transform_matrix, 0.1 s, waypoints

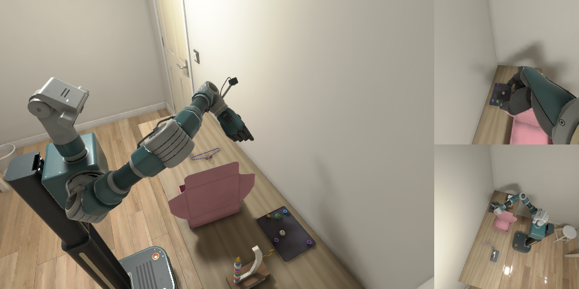R 645 -127 450, 60 -9 -80, -14 -99 1, 15, tips 15 26 124, 15 68 125, 7 44 75, -10 40 66, -22 39 60. Base. Camera 260 -719 1000, 30 70 -65, 91 -42 -4
matrix: 0.791 -0.136 0.596 0.645 -0.104 -0.991 -0.087 -0.127 0.603 0.007 -0.798 0.450; gripper: 0.015; thumb: 0.015 0.026 0.124; index: 0.015 0.068 0.125; middle: 0.007 0.044 0.075; ring: -0.010 0.040 0.066; little: -0.022 0.039 0.060
base: 0.000 0.000 0.000

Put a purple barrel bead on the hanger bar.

matrix: 0.794 -0.128 0.594 0.645 -0.102 -0.992 -0.077 -0.127 0.599 0.001 -0.801 0.450; gripper: 0.014; index: 0.015 0.067 0.125; middle: 0.007 0.044 0.074; little: -0.021 0.039 0.060
base: 0.004 -0.008 -0.003
